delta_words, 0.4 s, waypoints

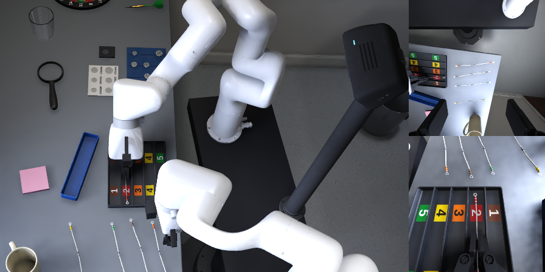R -26 1579 775, 5 82 -58, -100 0 -8, 2. L 86 1341 520, 0 100 0, 19 0 -98, 89. Camera 1612, 12 86 50, 99 -13 0

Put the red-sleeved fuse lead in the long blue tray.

R up 23 close 2
